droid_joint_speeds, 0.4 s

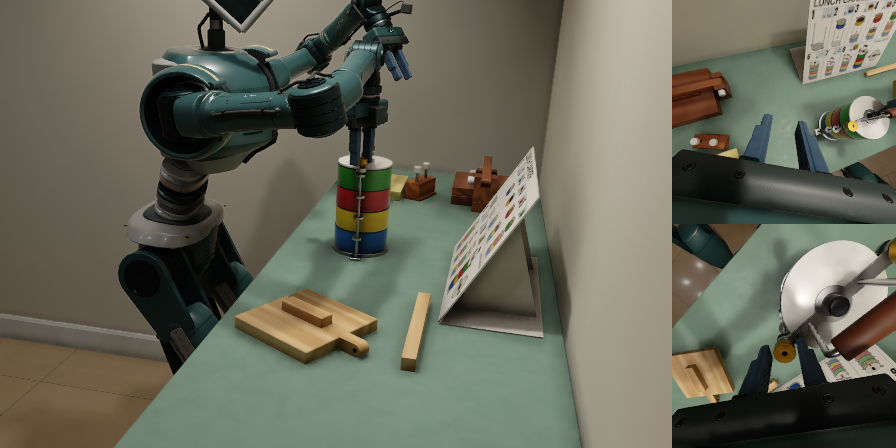R joints 100 25 -80 111 -76 100 -64, 363 -50 227, 0 0 -100, 47 88 0, 32. L joints 117 79 -75 121 -74 87 18, 399 285 362, 52 -30 -80, -50 -87 0, 30. Torso joints 390. Base. Camera 602 -1523 590, -18 93 -32, 98 20 4

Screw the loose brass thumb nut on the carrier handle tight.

[0.01, 0.00, -0.01, 0.01, 0.00, -0.01, 0.00, 0.85, 0.00, 0.00, 0.00, 0.00, 0.00, 0.00, 0.00, 0.73, 0.000, 0.000, 0.000, 0.000]
